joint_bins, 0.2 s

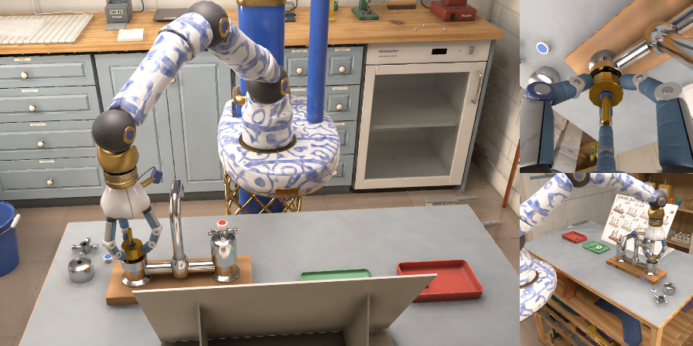R joints 33 44 2 72 -1 63 -56, 542 -304 946, 1 0 -100, 91 42 1, 37, tips 0 -27 146, 23 13 146, -23 13 146. Torso joints 531. Base. Camera 1412 -102 1616, -86 5 -51, 6 100 -1

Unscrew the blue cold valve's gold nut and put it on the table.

136 128 140 128 119 129 79 36 128 137 124 117 121 123 139 122 122 128 128 128 128
